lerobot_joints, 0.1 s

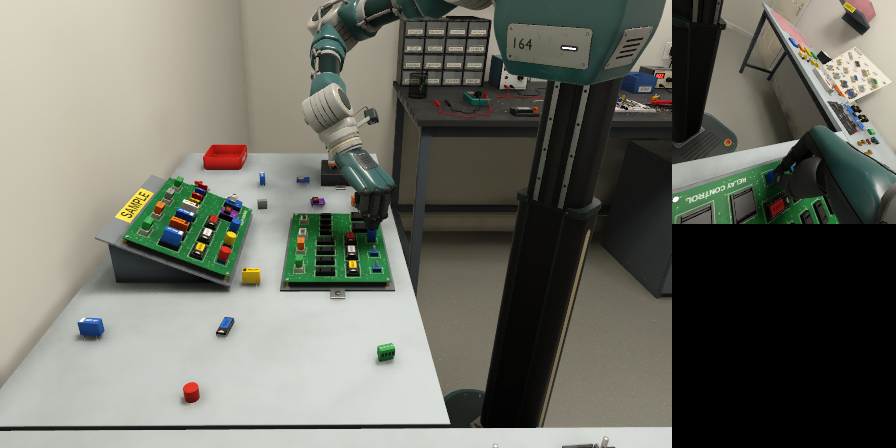R joints 11 74 -48 125 88 -49 -63, 276 -166 54, 1 1 -100, -9 100 1, 0, tips 14 39 125, 17 49 125, 7 43 69, -10 41 62, -21 40 56. Torso joints 825. Base. Camera 877 419 456, -59 -68 -44, -76 65 1
{"j1.pos": 10.9, "j2.pos": 73.6, "j3.pos": -48.4, "j4.pos": 125.5, "j5.pos": 88.0, "j6.pos": -49.0, "j7.pos": -62.7, "grip.pos": 0, "thumb_x.pos": 14.5, "thumb_y.pos": 38.9, "thumb_z.pos": 124.8, "index_x.pos": 16.9, "index_y.pos": 49.5, "index_z.pos": 125.0, "middle_x.pos": 6.6, "middle_y.pos": 43.3, "middle_z.pos": 69.0, "ring_x.pos": -9.7, "ring_y.pos": 40.6, "ring_z.pos": 61.6, "little_x.pos": -21.4, "little_y.pos": 39.6, "little_z.pos": 55.6, "t1.pos": 825.1, "forward.pos": 0.0, "left.pos": 0.0, "turn_left.pos": 0.0}

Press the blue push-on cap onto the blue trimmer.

{"j1.pos": 10.9, "j2.pos": 73.7, "j3.pos": -48.4, "j4.pos": 125.3, "j5.pos": 88.2, "j6.pos": -49.2, "j7.pos": -62.8, "grip.pos": 0, "thumb_x.pos": 15.6, "thumb_y.pos": 48.9, "thumb_z.pos": 121.7, "index_x.pos": 18.0, "index_y.pos": 41.6, "index_z.pos": 121.9, "middle_x.pos": 6.6, "middle_y.pos": 43.2, "middle_z.pos": 69.6, "ring_x.pos": -9.8, "ring_y.pos": 40.7, "ring_z.pos": 61.3, "little_x.pos": -21.0, "little_y.pos": 39.6, "little_z.pos": 55.9, "t1.pos": 824.5, "forward.pos": 0.1, "left.pos": 0.0, "turn_left.pos": 0.0}
